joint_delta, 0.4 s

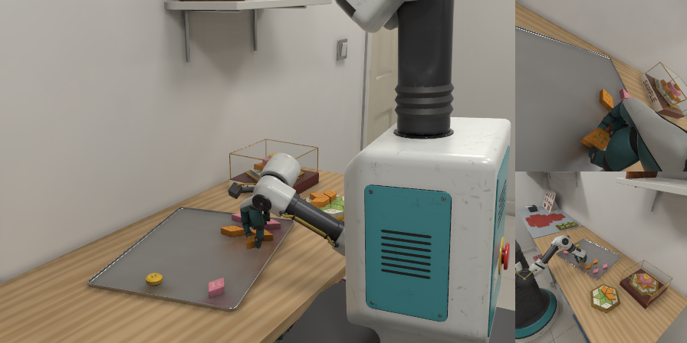R joints 12 31 113 9 -90 40, 470 -409 34, 0 0 -100, 83 -56 0, 16, tips 15 24 124, 15 67 125, 6 44 71, -10 40 63, -21 39 57. Torso joints 315. Base. Camera -116 653 610, 45 -84 -32, -88 -47 -2

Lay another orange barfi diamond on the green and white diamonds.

R601515395505493486485t500507499i500493498m500500496r500501497l500501497 B500500500
